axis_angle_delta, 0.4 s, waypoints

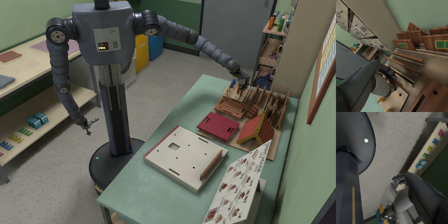R -158 -172 558, -63 68 -39, -27 -65 -71, 96, tips 15 -12 123, 21 106 124, 4 106 125, -13 107 122, -28 104 102. L 202 793 918, -2 6 -100, 28 -96 -6, 7, tips 16 -34 124, 24 -56 125, 6 -57 125, -10 -41 57, -22 -41 52. Base. Camera 1388 -75 1821, -75 23 -62, 29 96 1

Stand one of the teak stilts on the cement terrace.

right position: 0.0 0.0 0.0
left position: 5.4 -5.7 2.1; rotation: -0.04 0.06 -1.00 5.6; gripper: 0.0; thumb: 0.0 -1.5 -0.5; index: -0.2 0.7 -0.3; middle: 0.0 0.8 -0.3; ring: -0.1 -0.2 -0.2; little: 0.0 -0.1 -0.1
base: 0.0 0.0 0.0
